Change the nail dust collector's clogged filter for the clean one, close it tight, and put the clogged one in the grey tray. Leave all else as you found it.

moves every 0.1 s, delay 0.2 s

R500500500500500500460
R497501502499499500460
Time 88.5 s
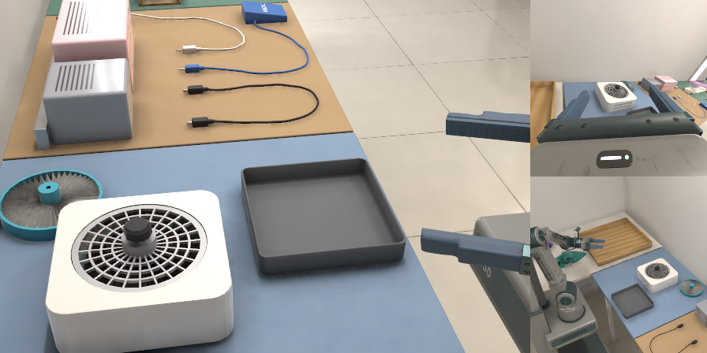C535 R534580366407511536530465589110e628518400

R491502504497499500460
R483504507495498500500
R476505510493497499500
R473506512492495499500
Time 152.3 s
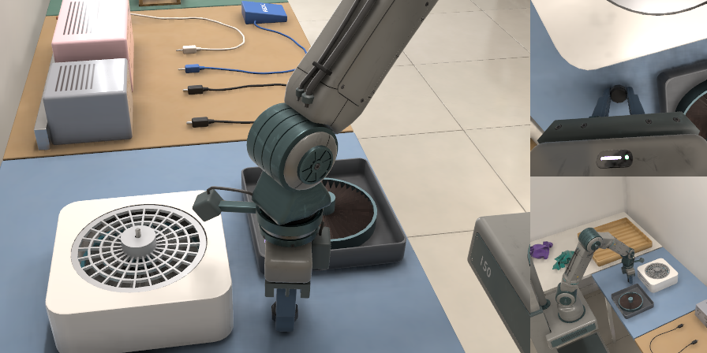C535 R506647389500600500503500600029e560527422

R500463500
R498453501
R491448503500499500500
R482451506500498499500
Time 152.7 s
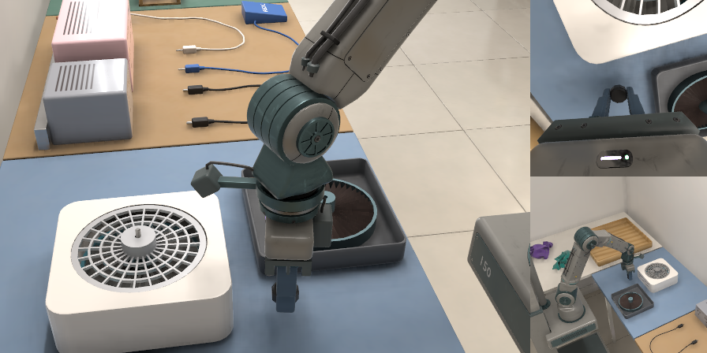C535 R505636389500600500503500600029e566524422

R468462509500497499500
R456475512500496500500
R449488514501495500500
R447496515501494500500
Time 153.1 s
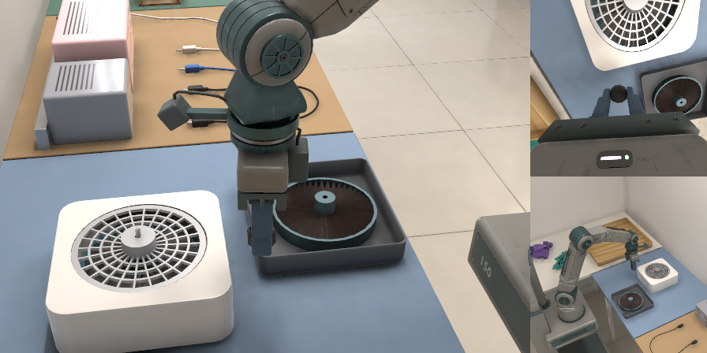C535 R496619392500600499500501600029e571522422

R446500515500494500500
R447501515500495501500
R456503513500496501500
R467504509500497501500
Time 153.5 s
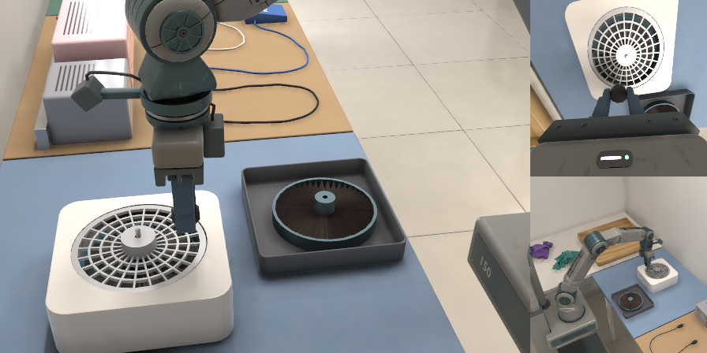C535 R475617398501600500492500600029e556530427

R481506505
R492507502500499500500
R499506500
R500504500
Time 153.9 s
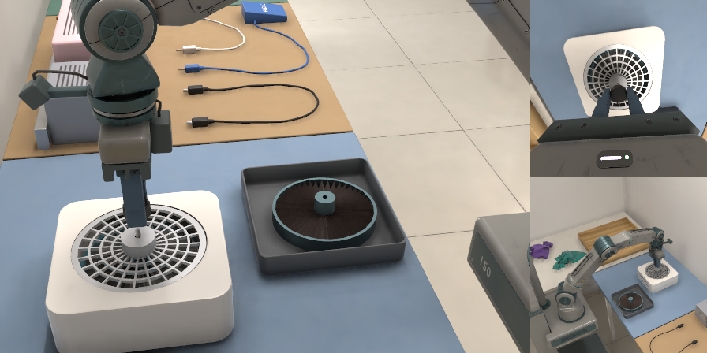C535 R463619401500600500488501599029e545538429

hold
R500501500
hold
hold
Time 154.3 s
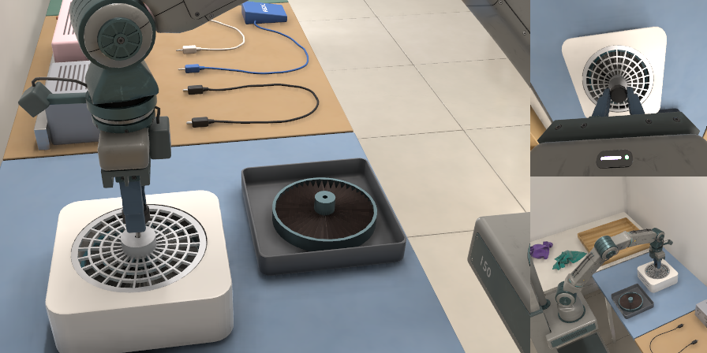C535 R463620401500600500488500599029e544539429

R501502499500496500500
R501504498500492500500
R500507498500493500500
R499509499
R500510500
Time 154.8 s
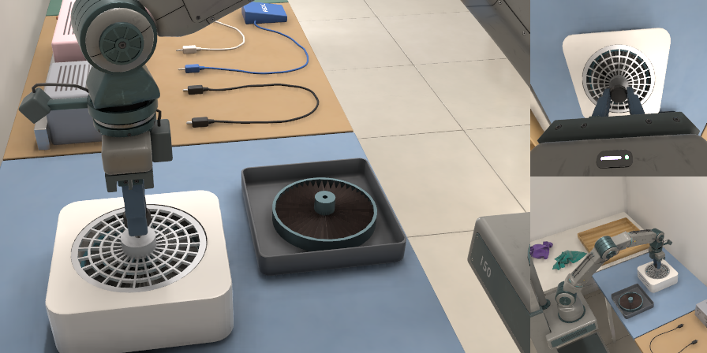C535 R463621401500600500481500598029e544539429

R500509500500504500500
R500507500500524500500
R500502499500547500500
R500502499499560500500
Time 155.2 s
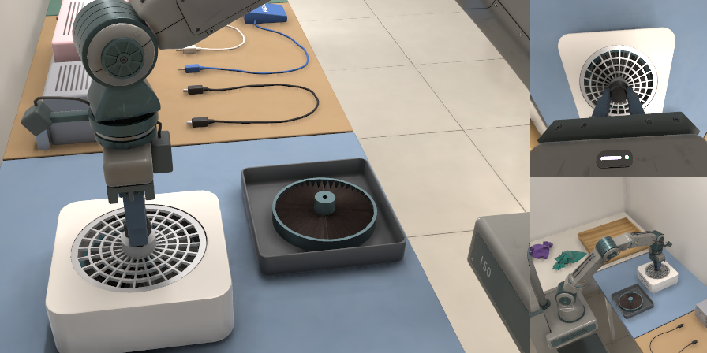C535 R463625401500600500484500599029e543540429

R500501499499563501500
R500501499499564501500
R500501499499564501500
R500501499499564501500
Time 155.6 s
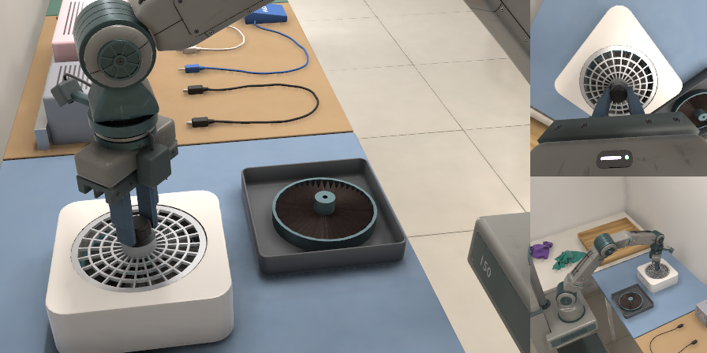C535 R463625401500600500561500580029e544539424

R500501499499564501500
R500501499498564501500
R500501499498564502500
R500501499499564502500
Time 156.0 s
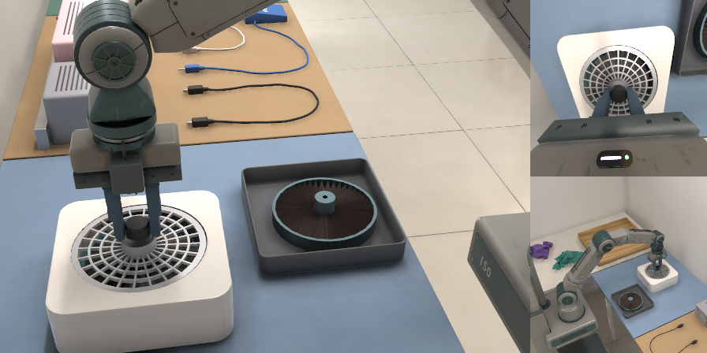C535 R463625401501600501600499504029e544538418

R500501499499564501500
R501501499499564501500
R501501499499563501500
R501501499499563501500
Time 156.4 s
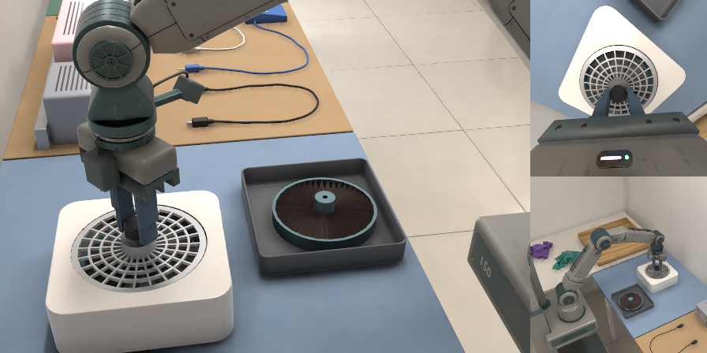C535 R463625401501600500567500426029e545537412

R501501499499564501500
R501501499499564501500
R501501499499564500500
R501501499498564500500
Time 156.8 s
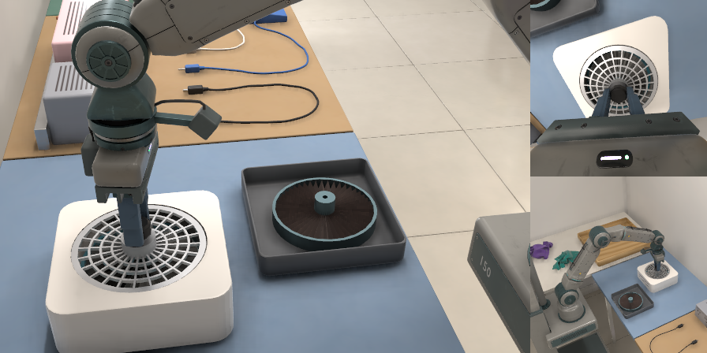C535 R463625401500600501475501403029e546537405

R501501499498564501500
R501501499498564501500
R501501499498564501500
R501501499498564501500
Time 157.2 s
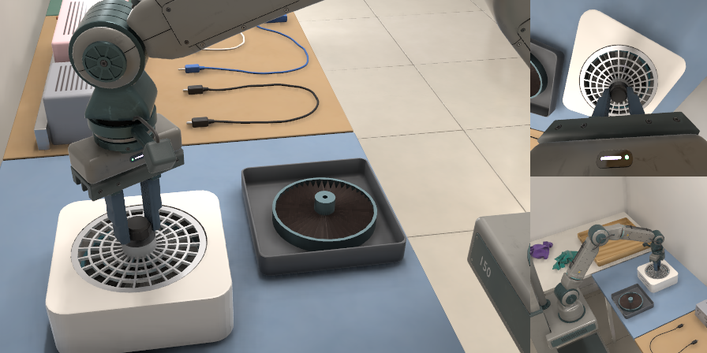C535 R463625401501600501415501447029e546537400

R501501499499563501500
R502501499499563501500
R502501499499564501500
R502501499499564501500
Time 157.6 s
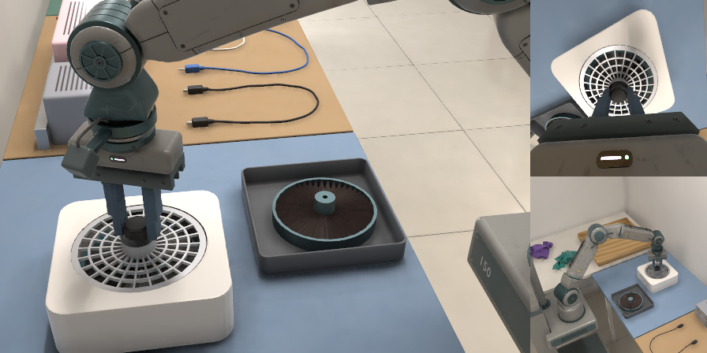C535 R463625401501600500405501531029e546539394

R502501499499564501500
R502501499499564501500
R502501499499560500500
R502501499499539500500
